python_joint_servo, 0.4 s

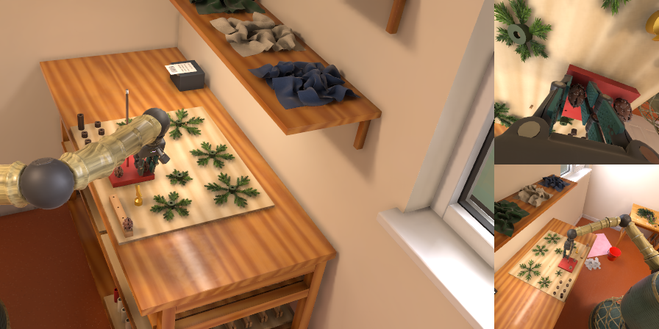R joints 108 23 68 88 -57 -65 -55, 783 67 882, -11 31 -94, -94 -34 0, 28. Torso joints 515. Camera 699 -1456 2084, 21 77 -61, 98 -18 12
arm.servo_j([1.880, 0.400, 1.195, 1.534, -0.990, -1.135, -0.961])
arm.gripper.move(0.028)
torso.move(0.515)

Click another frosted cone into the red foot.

arm.servo_j([1.856, 0.401, 1.201, 1.531, -1.011, -1.134, -0.958])
arm.gripper.move(0.001)
